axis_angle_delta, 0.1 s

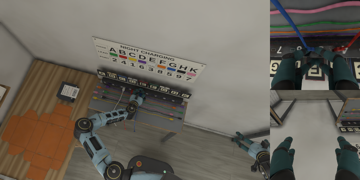R 390 -349 1230, 57 0 -82, 0 100 0, 112, tips 19 -66 131, 19 66 131, -19 66 131, -19 -66 131. L 594 248 909, 84 -9 -53, 10 99 0, 9, tips 19 6 127, 19 -19 132, -19 -4 130, -19 6 130. Base. Camera 150 156 2227, 32 9 -94, 27 -96 0

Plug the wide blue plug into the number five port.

right position: 0.0 0.0 0.0; thumb: 0.0 0.0 0.0; index: 0.0 0.0 0.0; middle: 0.0 0.0 0.0; ring: 0.0 0.0 0.0
left position: 0.5 0.0 0.0; rotation: 0.22 -0.71 -0.66 0.6; gripper: 0.0; thumb: 0.0 -1.9 -1.2; index: -0.1 3.7 -2.0; middle: 0.0 3.1 -2.3; ring: 0.0 -3.2 -2.3
base: 0.0 0.0 0.0
